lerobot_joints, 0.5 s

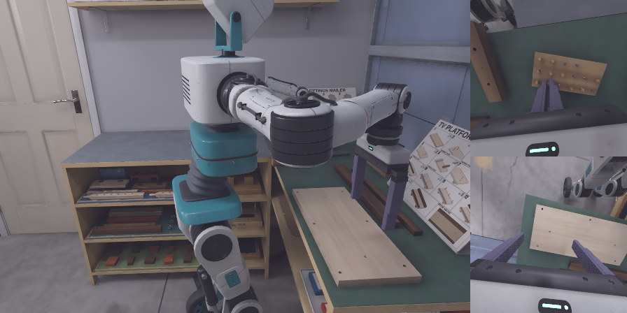R joints 85 98 -82 128 -88 92 -141, 297 -420 171, 0 0 -100, 16 99 0, 128. L joints 83 50 -100 70 92 -74 7, 539 384 47, -1 0 -100, 23 97 -1, 6. Torso joints 391. Base. Camera -174 -910 542, 25 90 -36, 96 -28 -2
{"right_j1.pos": 84.5, "right_j2.pos": 97.9, "right_j3.pos": -81.9, "right_j4.pos": 127.5, "right_j5.pos": -87.8, "right_j6.pos": 91.7, "right_j7.pos": -140.8, "right_grip.pos": 100, "left_j1.pos": 83.5, "left_j2.pos": 49.9, "left_j3.pos": -100.5, "left_j4.pos": 69.9, "left_j5.pos": 91.7, "left_j6.pos": -74.3, "left_j7.pos": 6.9, "left_grip.pos": 5, "t1.pos": 390.8, "forward.pos": 0.0, "left.pos": 0.0, "turn_left.pos": 0.0}

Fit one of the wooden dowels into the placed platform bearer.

{"right_j1.pos": 84.2, "right_j2.pos": 98.0, "right_j3.pos": -82.3, "right_j4.pos": 127.6, "right_j5.pos": -88.2, "right_j6.pos": 91.2, "right_j7.pos": -140.8, "right_grip.pos": 100, "left_j1.pos": 88.0, "left_j2.pos": 51.0, "left_j3.pos": -101.3, "left_j4.pos": 75.5, "left_j5.pos": 92.4, "left_j6.pos": -77.4, "left_j7.pos": 11.2, "left_grip.pos": 0, "t1.pos": 393.9, "forward.pos": 0.0, "left.pos": 0.0, "turn_left.pos": 0.0}
